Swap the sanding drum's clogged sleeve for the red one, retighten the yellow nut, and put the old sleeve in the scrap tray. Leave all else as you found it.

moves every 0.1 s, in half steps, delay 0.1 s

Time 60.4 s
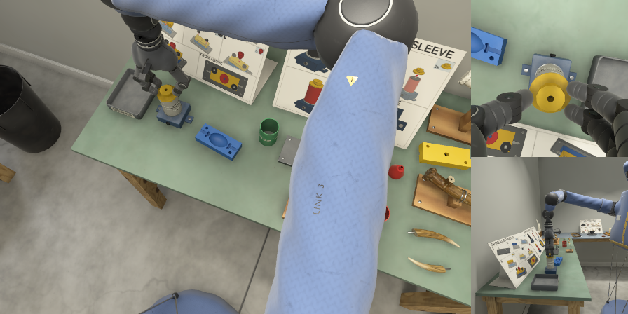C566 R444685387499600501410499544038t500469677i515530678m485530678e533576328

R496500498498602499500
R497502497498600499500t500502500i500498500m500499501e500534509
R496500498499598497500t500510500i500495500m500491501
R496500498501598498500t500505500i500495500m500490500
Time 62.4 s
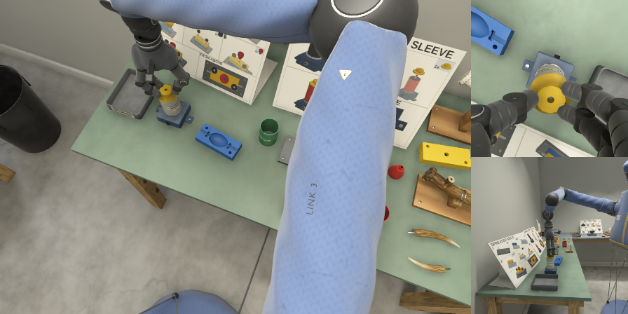C566 R444686387500600500400500499024t500475676i515523678m485520678e530569327

R498496499500396500500
R496496498500396500500
R496498498502398501500e478466490
R496496498502396501500
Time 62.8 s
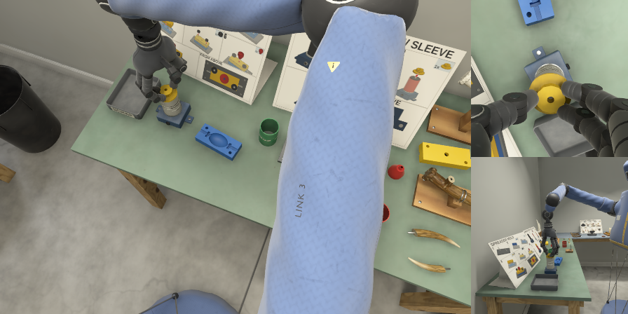C566 R444686387500600500428499431024t500475676i515523678m485520678e527562325

R497496497502396501500
R496496498500394500500e472466490
R497496497500392500500
R497496497500392500500e464462486
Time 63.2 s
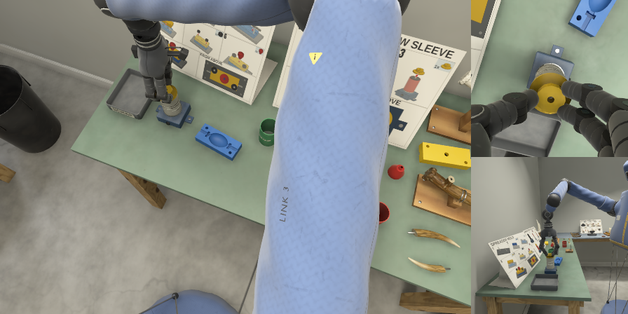C566 R444686387500600499496499400024t500476676i515523678m485520678e521553322

R497496497502392501500
R497496497502390501500
R499496497500392500500e459464484
R499496497500392500500
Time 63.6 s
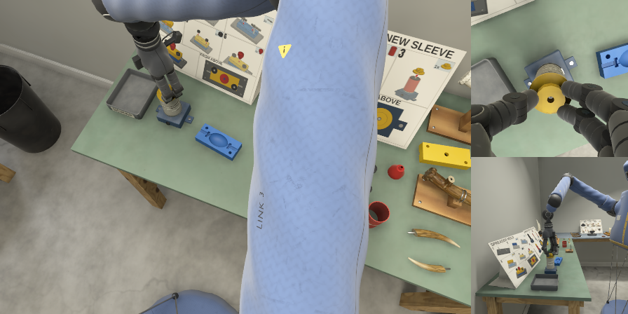C566 R443686387500600499568500427024t500476676i515523678m485520678e514545319

R497496497502388501500
R497498497502386501500e452466481
R499496497500386500500
R499496497500386500500
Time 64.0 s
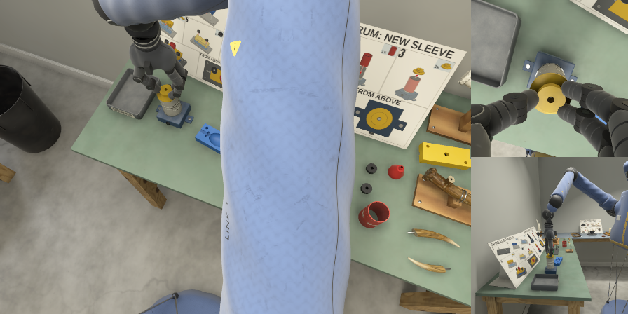C566 R443686387501600500600499499024t500476676i515523678m485520678e504536314

R499498497500386500500t500513496
R499496497502390501500t500506498i500495498m500495498e447476481
R499496497501396503500t500499500i500501500m500501500
R499496497499416502500t500498500i500502500m500501500e471492491
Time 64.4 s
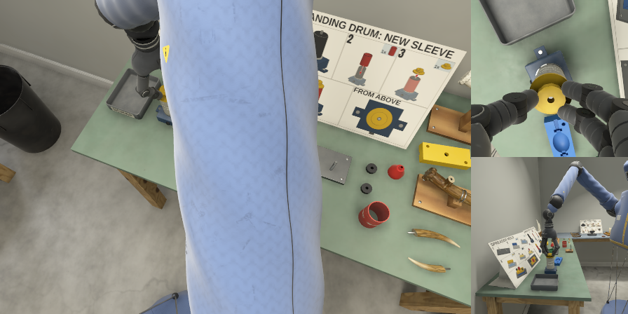C566 R444685387501600500569499573025t500475676i515524678m485521678e493529309

R498498499500454500500t500497500i500502500m500502500
R498498499t500496500i500503500m500503500
Rt500495500i500505500m500508500
R497496497500518500500i500504500m500509500e518514513
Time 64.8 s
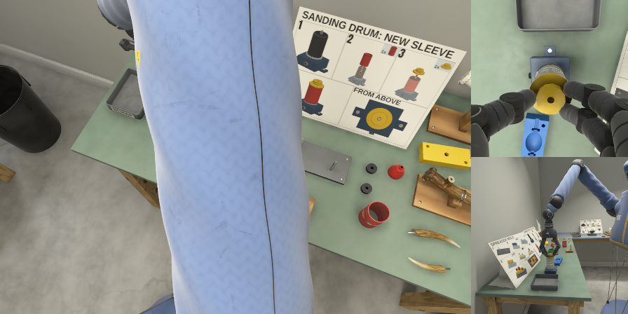C566 R444686387500600500544500590032t500471677i515527678m485524678e489527307

R498496499500558500500m500505500e547528523
R500496500500592500500
R498498499498610499500
R498496499498612499500
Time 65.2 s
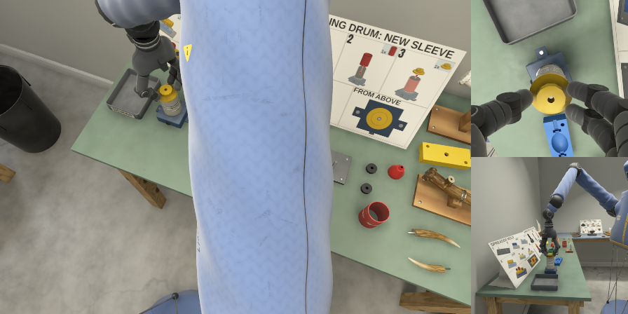C566 R444685387500600500580500560039t500468677i515530678m485531678e497531310

R496496498500612500500
R496496500501614498500
R497496501499612497500e534542526
R497498501498608499500
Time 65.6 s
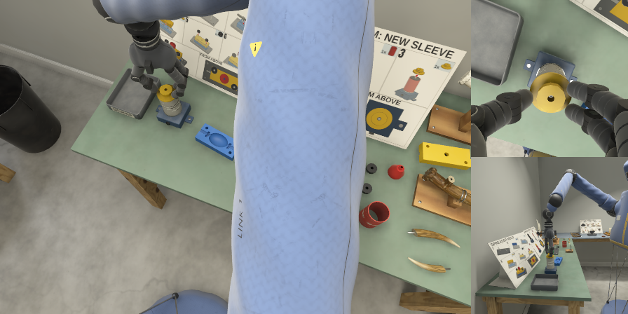C566 R443685387500600500598500481039t500468677i515530678m485531678e508538315

R498498499500608500500
R498500499500608500500
R498498499499608497500e526546520
R498498499498608499500
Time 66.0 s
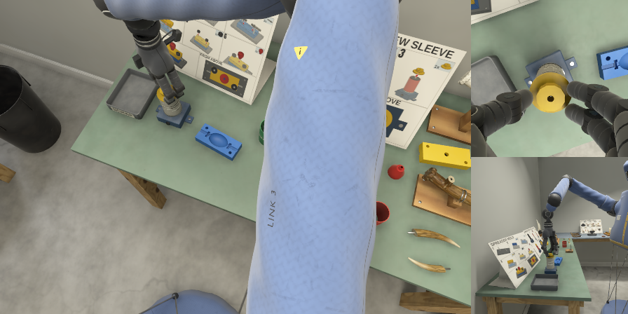C566 R444685387499600500556500417039t500468677i515530678m485531678e518547320

R498498499498610499500e523544517
R501500498498608499500
R499498497499606497500
R499498497499606497500
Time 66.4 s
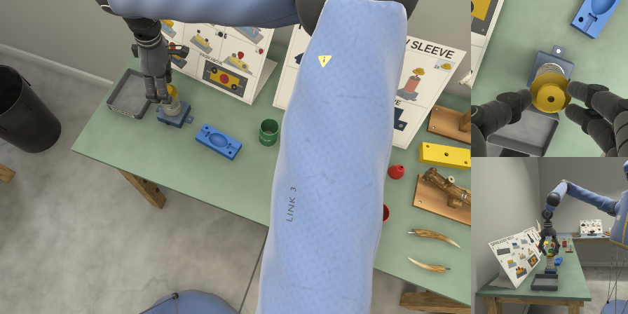C566 R444685387499600500481499402039t500468677i515530678m485531678e524555322

R499498497500604500500e518542514
R499498497500602500500
R497498497498602499500
R496498498498602499500e510540513
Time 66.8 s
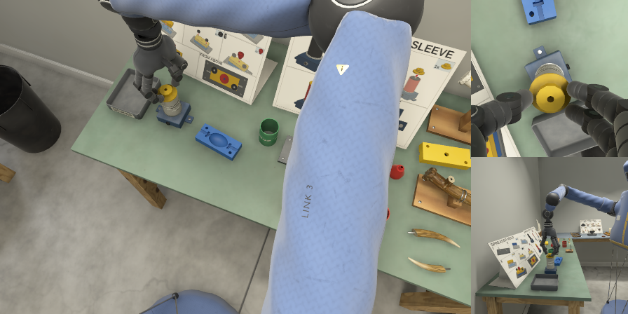C566 R444685387499600500418499442039t500468677i515530678m485531678e529564325

R499500497498604499500
R499498497499602497500
R497500497500602500500e506540511
R495498498500600500500
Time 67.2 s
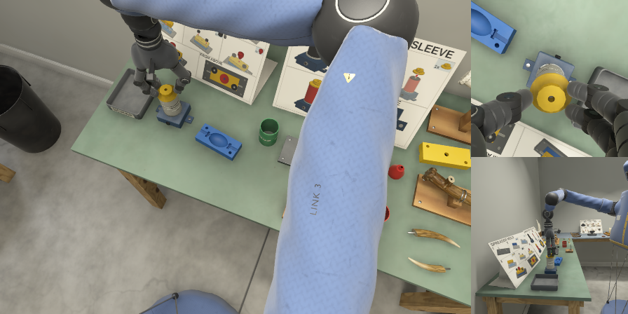C566 R444685387500600500401500514039t500468677i515530678m485531678e532572327

R497500497500600500500e505534509
R497500497498600499500
R497500497498600499500
R496500498500600500500t500508500i500492500m500492500e501530507
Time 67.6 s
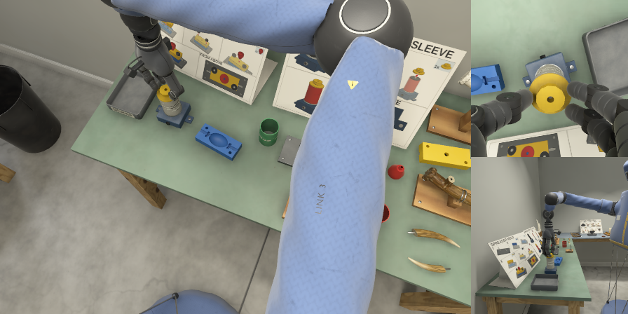C566 R444685387500600500443500582039t500468677i515530678m485531678e534580329

R496500498500598500500t500502500i500499500m500499500
R497500497498588499500t500506499i500495499m500495499
R496500498500554500500t500505500i500495500m500495500
R498500499501520498500t500500501i500495500m500495500
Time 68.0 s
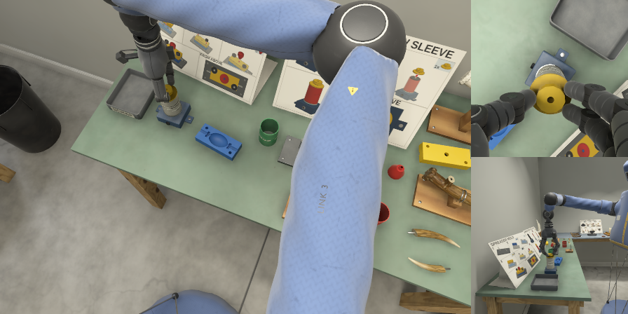C566 R444685387500600500496500600031t500473676i515526678m485526678e535584330

Rt500499500i500496500m500496500
Rt500503499i500499500m500499500
R496498498500490500500t500510497i500496499m500496499e496488498
R497498497500456500500t500515495i500492497m500493497e493470495
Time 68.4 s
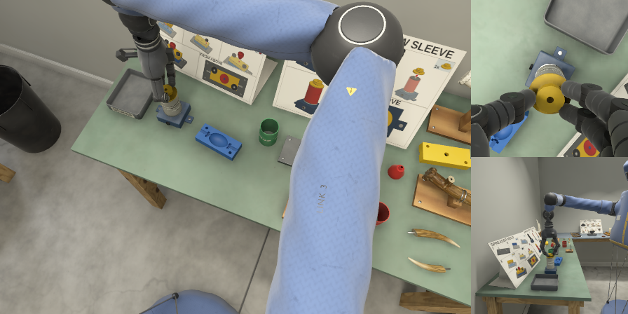C566 R444686387500600500499500600028t500473677i515523678m485523678e534585330

R499496497500420500500t500516495i500490497m500491497
R498496499500402500500i500489496m500491497e492470494
R497496501502398501500
R497496501502396501500
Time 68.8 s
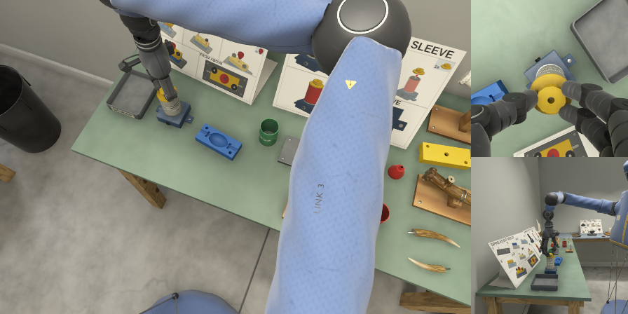C566 R444686387500600500438500578025t500475677i515523678m485522678e533577328

R498496499500396500500e487470494
R498496499500396500500
R496496498502396501500
R496496498502396501500e486466492
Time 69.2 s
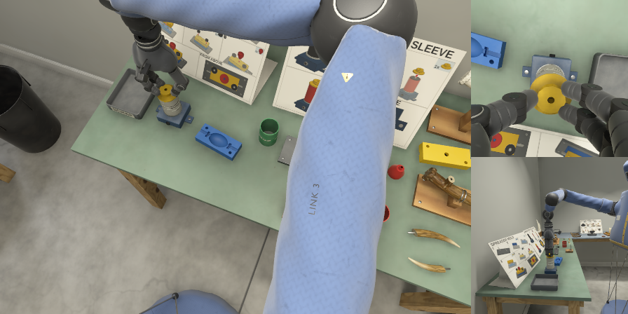C566 R444686387500600500403500524025t500475677i515523678m485522678e531572327

R496496498502396501500
R496496498500396500500
R496496498500396500500e477466492
R496496498502396501500
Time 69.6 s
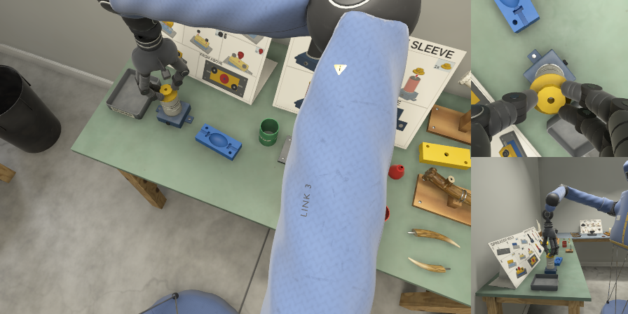C566 R444686387500600500413499450025t500475677i515523678m485522678e528564325

R496496498502396501500
R496496498500396500500e472466490
R496496498500394500500
R496496498502392501500
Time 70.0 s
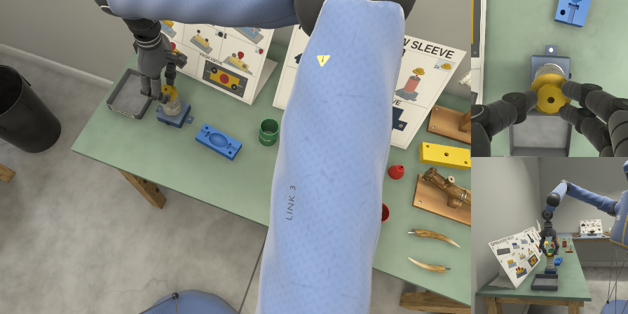C566 R444685387500600499480499402025t500475677i515523678m485522678e521554322

R497496497502392501500e467460485
R497496497502392501500
R497496497500392500500
R497496497500390500500
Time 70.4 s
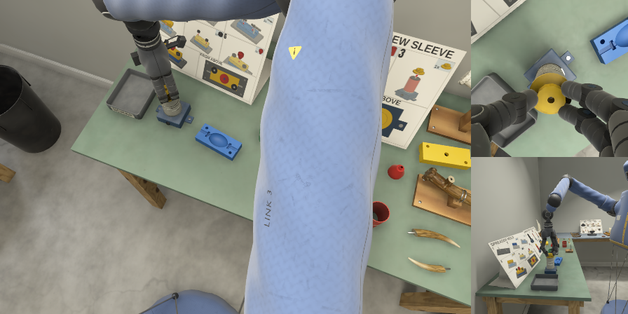C566 R443685387500600500547500412025t500475677i515523678m485522678e516547320

R497496497500390500500e455464482
R497496497502390501500
R497496497502388501500
R499496497502386501500e450466480
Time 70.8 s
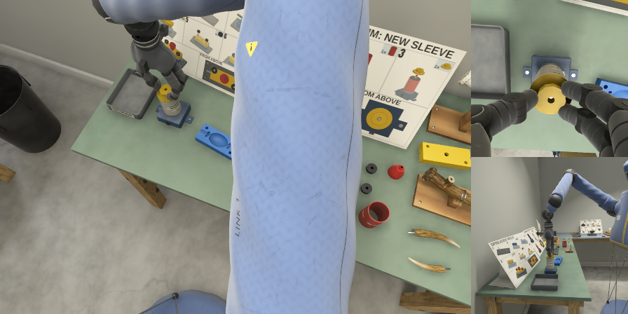C566 R443685387500600500596500473025t500475677i515523678m485522678e508539316

R499496497500386500500
R499496497500384500500
R499496497500388500500t500509497i500493498m500495498
R499496497502396501500t500501500i500499500m500499500
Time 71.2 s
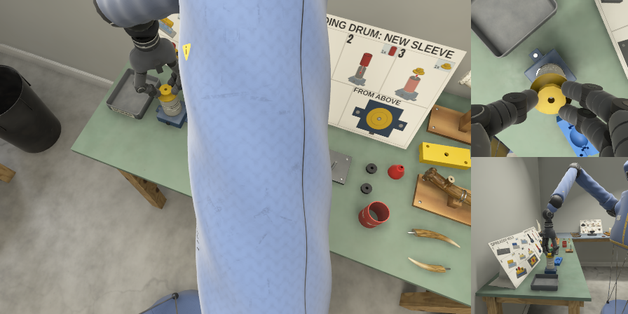C566 R443685387501600500585500553025t500475677i515523678m485522678e496531311

R499496497502406501500t500499500i500501500m500501500
R499498497500442500500t500497500i500502500m500502500e486500498
R498498499500478500500t500496500i500503500m500503500
Rt500495500i500504500m500506500
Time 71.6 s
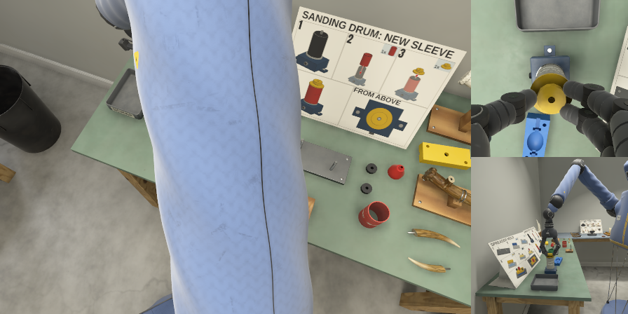C566 R443685387501600500545499589030t500473677i515526678m485524678e489527307

R501498498500508500500i500504500m500506500
R499496497500544500500m500504500e535520520
R499496497500584500500i500502500
R498496499500608500500
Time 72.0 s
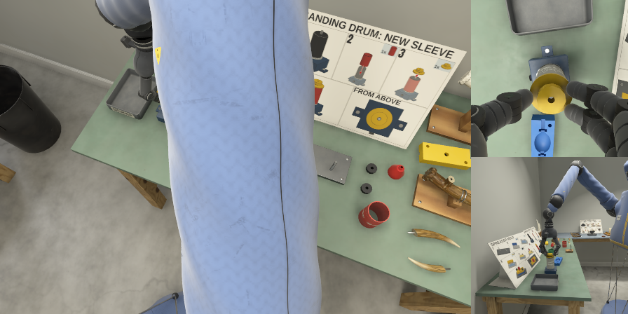C566 R443685387500600500562499578039t500468677i515530678m485530678e492528309

R497496501498612499500
R496496500498614499500
R496496500500614500500
R498496499501610498500e538540523
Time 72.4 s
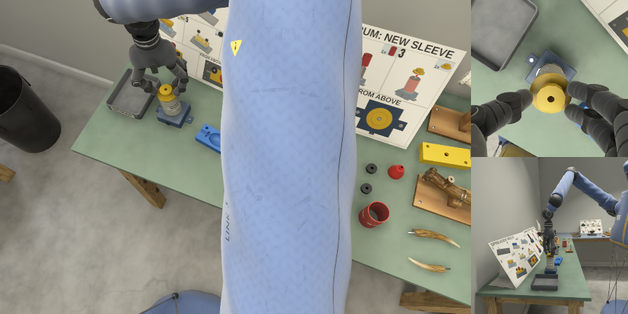C566 R443685387500600500600500508039t500468677i515530678m485530678e505535314

R498498499498608499500
R496498498498610499500
R498498499498608499500e532546521
R498498499501606498500
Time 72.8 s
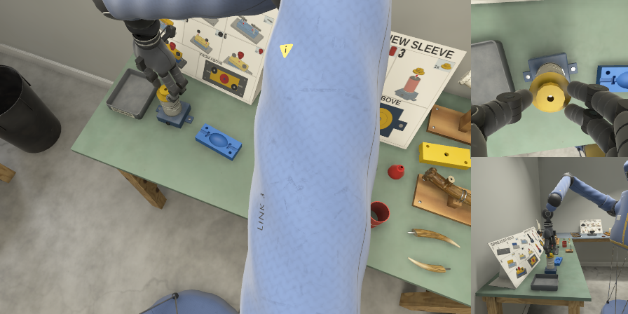C566 R443684387499600499575500434039t500468677i515530678m485530678e514544318

R498498499501608498500
R498498499498608499500
R498498499498608499500e524546519
R500500500498606499500
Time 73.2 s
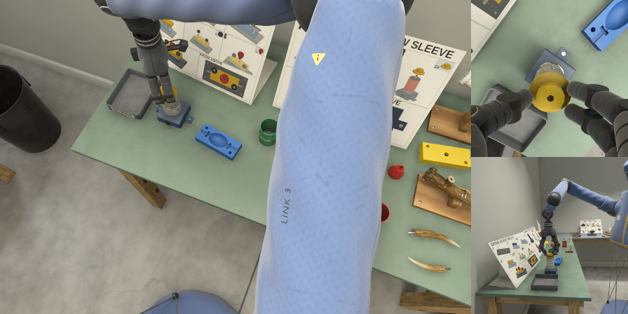C566 R444684387499600500506500400039t500468677i515530678m485530678e522553322

R499498497498606499500e520542515
R499498497499604497500
R499498497499604497500
R497500497500604500500e516542514
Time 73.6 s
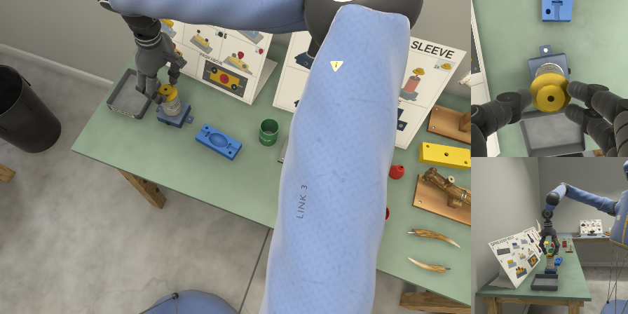C566 R444684387500600500435500424039t500468677i515530678m485530678e527561324

R499498497500602500500
R499498497498602499500
R497498497498604499500e509538510
R497500497498604499500
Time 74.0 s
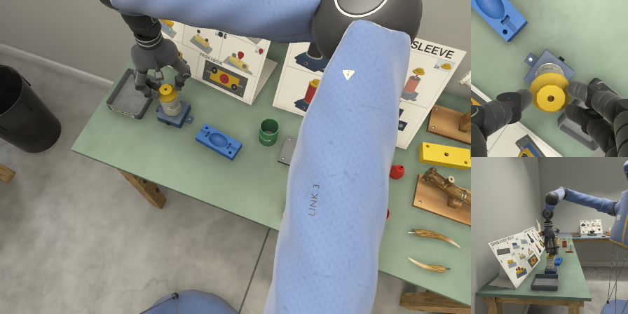C566 R444684387499600500401499489039t500468677i515530678m485530678e531569326

R497498497501604498500
R497500497500602500500
R495500496498602499500e500532509
R497502497498600499500
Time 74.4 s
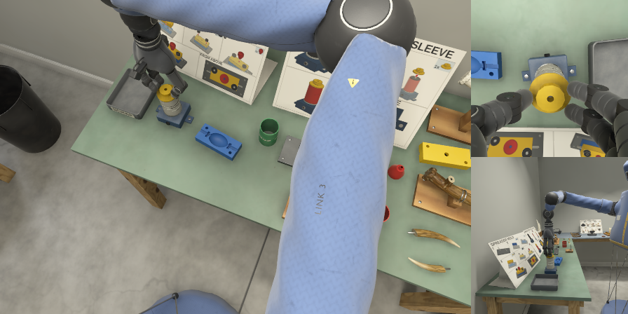C566 R444685387499600501420499560039t500468677i515530678m485530678e534576328

R496498498500600500500t500506500i500494500m500494500
R496500498500600500500i500489500m500489500
R498500499498594499500t500506500i500495500m500494500e497528507
R496500498498562499500t500506500i500494500m500495500
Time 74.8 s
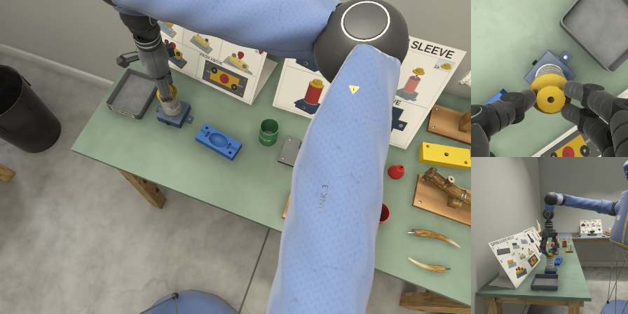C566 R444685387500600500480500598028t500473677i515524678m485524678e535583329

R496500498501524498500t500504498i500499499m500498499
Rt500509497i500495498m500494498
R496498498500500500500t500513495i500491497m500490497
R496498498500496500500t500514495i500491497m500489496
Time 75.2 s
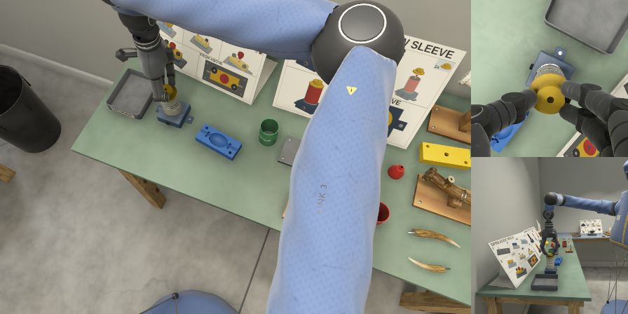C566 R444685387500600500499500600026t500474677i515522678m485523678e534584330

R498498499500464500500t500514495i500490497m500489496e495476496
R498496499500426500500i500491497
R498496499500404500500t500514495e494468493
R498496499502396501500
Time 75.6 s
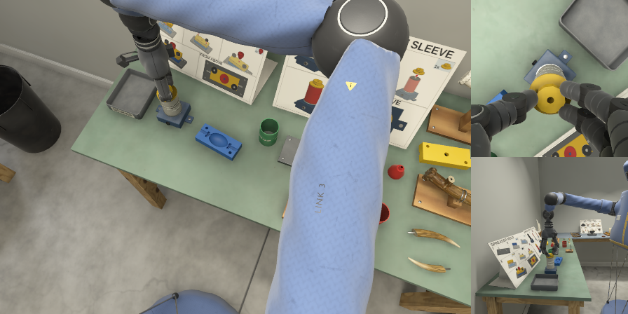C566 R444685387500600500465500594024t500475676i515521677m485522678e533580329

R498496499502396501500e492466492
R498496499500396500500
R498496499500396500500
R498496499502396501500
